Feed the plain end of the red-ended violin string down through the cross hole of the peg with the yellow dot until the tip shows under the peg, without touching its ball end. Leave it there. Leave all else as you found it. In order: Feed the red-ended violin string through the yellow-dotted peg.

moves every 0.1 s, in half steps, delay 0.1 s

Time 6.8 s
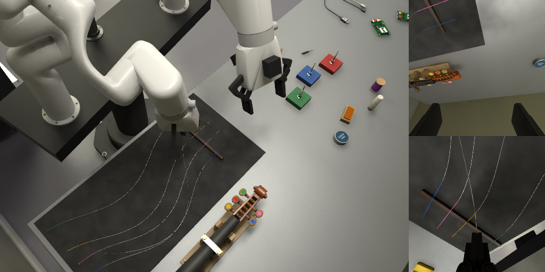C562 R494699357515598512401515503000e394611401 L543668359527587458585500553089e498638485

R507460470469482486500
R510472465469480486500
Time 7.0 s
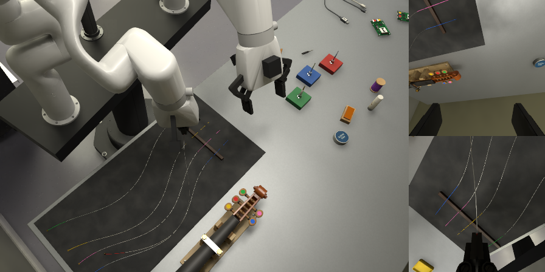C562 R495693354520598502402520495000e391611405 L543668359527587458585500553089e498638485

R508482464467480485500
R511484463467480485500
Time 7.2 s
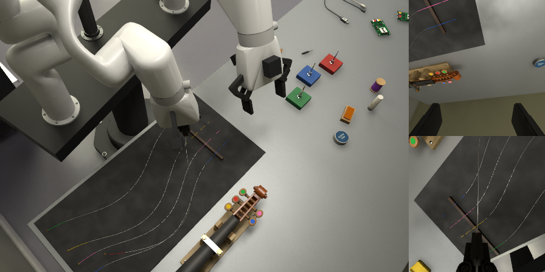C562 R495691352524597495403523488000e390611406 L543668359527587458585500553089e498638485

R510484465467482485500
R511486463467482485500
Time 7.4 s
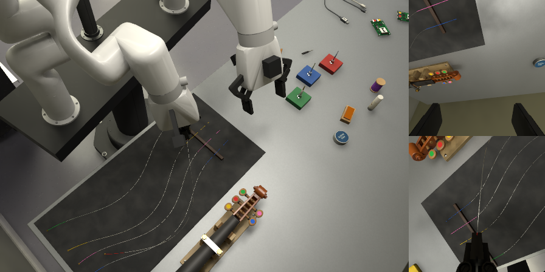C562 R497689347531594484407526476000e388611409 L543668359527587458585500553089e498638485

R510486465468482483500e492502523
R511484463468482483500e494502517
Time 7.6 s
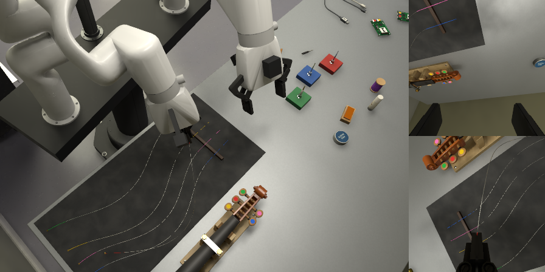C562 R497688344535591478409527470000e387611410 L543668359527587458585500553089e498638485

R509486462467482485500
R510486465466482484500
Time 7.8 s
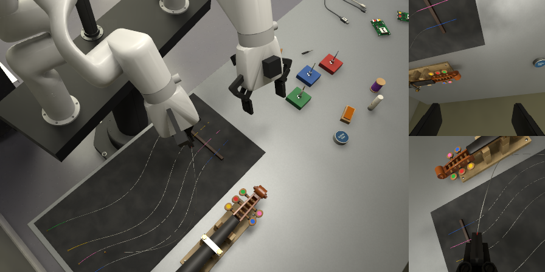C562 R499686340543585469414529458000e387612412 L543668359527587458585500553089e498638485

R510486465468482483500
R510484465468482483500
